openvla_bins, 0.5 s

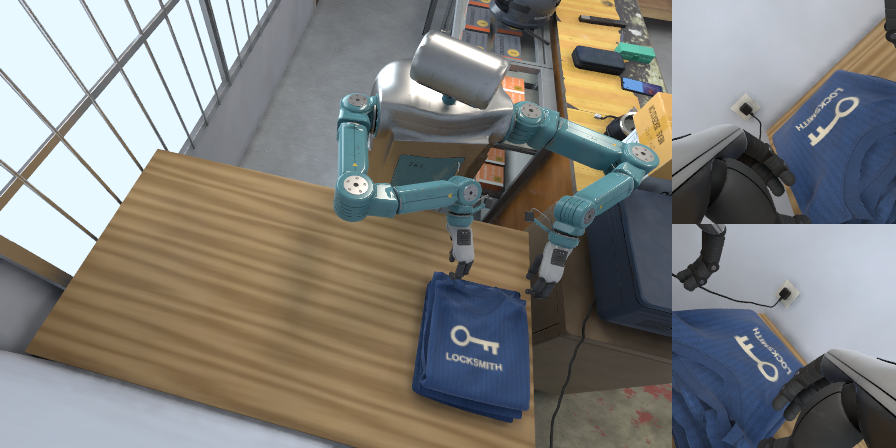R 329 116 970, -3 60 80, 2 80 -60, 30, tips 15 24 125, 21 70 126, 4 70 125. L 530 162 952, -7 59 81, 24 -78 58, 31, tips 15 -24 124, 21 -70 125, 4 -70 125. Base. Camera 1045, 4 -49 -87

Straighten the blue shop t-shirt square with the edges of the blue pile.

132 138 159 104 128 129 82 128 128 128 128 128 128 128 128 128 124 137 160 102 126 135 84 128 128 128 128 128 128 128 128 128 128 128 128
